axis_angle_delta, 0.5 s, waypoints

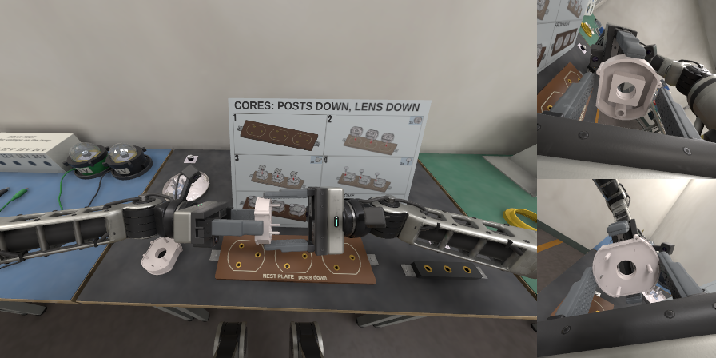R 284 -3 947, -8 99 7, 71 1 70, 75. L 284 16 946, -7 -100 7, -70 10 70, 77. Base. Head 0 46. Camera 121 0 1216, 70 0 -72, 0 -100 0

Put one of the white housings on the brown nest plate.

right position: 0.0 0.0 0.0; gripper: 6.5
left position: 0.0 -0.3 0.0; rotation: 0.70 -0.50 0.51 0.1; gripper: 3.7
